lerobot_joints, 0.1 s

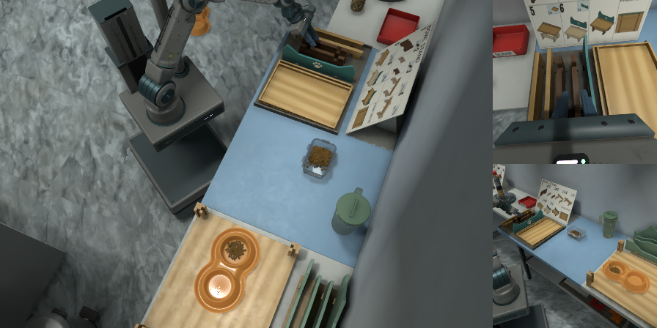R joints -105 35 -30 88 -24 38 -112, 237 625 133, 55 32 -77, 51 -86 1, 23. Torso joints 391. Base. Camera 1022 -195 1502, -34 20 -92, 57 82 -4
{"j1.pos": -104.6, "j2.pos": 34.6, "j3.pos": -29.7, "j4.pos": 87.9, "j5.pos": -23.9, "j6.pos": 37.9, "j7.pos": -111.7, "grip.pos": 21, "t1.pos": 390.9, "forward.pos": 0.0, "left.pos": 0.0, "turn_left.pos": 0.0}

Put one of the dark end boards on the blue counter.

{"j1.pos": -102.3, "j2.pos": 36.7, "j3.pos": -28.8, "j4.pos": 87.4, "j5.pos": -23.6, "j6.pos": 35.3, "j7.pos": -112.2, "grip.pos": 21, "t1.pos": 390.9, "forward.pos": 0.0, "left.pos": 0.0, "turn_left.pos": 0.0}
